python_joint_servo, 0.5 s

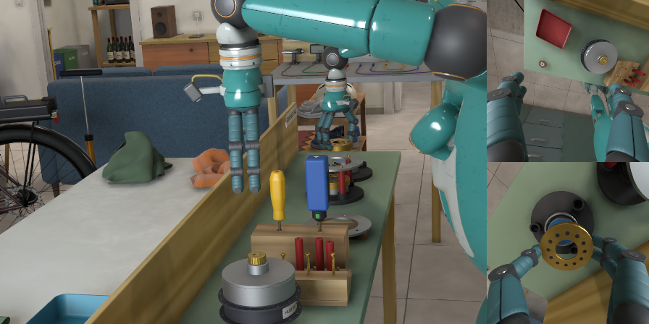R joints 50 108 -73 84 113 -62 -55, 314 -647 99, 0 -1 -100, 76 64 0, 71, tips 0 -47 145, 12 41 146, -12 41 146. L joints 106 83 -81 82 -73 100 -67, 477 402 330, -1 0 -100, 0 -100 0, 126, tips 0 75 145, 12 -74 147, -12 -74 147. Torso joints 481. Base. Camera 385 1495 637, 9 -96 -26, -100 -7 -7
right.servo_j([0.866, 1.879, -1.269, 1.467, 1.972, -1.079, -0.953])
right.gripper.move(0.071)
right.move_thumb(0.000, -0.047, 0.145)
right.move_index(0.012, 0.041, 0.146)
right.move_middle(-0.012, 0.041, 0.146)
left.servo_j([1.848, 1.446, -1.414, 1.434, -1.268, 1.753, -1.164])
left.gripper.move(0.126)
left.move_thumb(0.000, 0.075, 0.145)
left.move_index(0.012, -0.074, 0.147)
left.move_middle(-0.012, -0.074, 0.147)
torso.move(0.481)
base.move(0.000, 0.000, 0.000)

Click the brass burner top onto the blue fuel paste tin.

right.servo_j([0.818, 1.899, -1.301, 1.516, 1.991, -0.999, -0.973])
right.gripper.move(0.056)
right.move_thumb(0.000, -0.012, 0.138)
right.move_index(0.012, 0.011, 0.140)
right.move_middle(-0.012, 0.011, 0.141)
